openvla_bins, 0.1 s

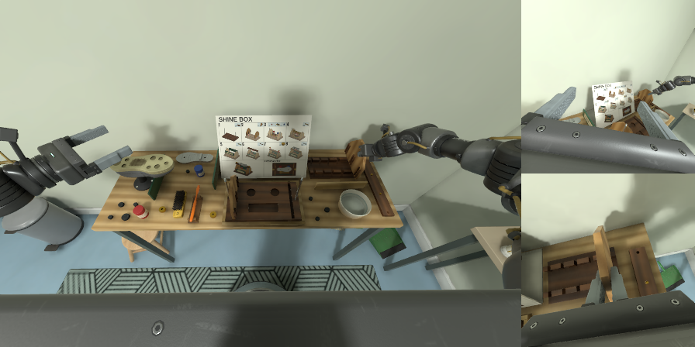R 464 -89 848, 0 5 100, 100 -1 0, 12. L -367 -82 462, 61 -57 56, 79 49 -36, 110. Base. Camera 1563, 0 -60 -80

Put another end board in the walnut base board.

124 122 117 128 128 128 0 128 128 128 128 128 128 255 128 128 128
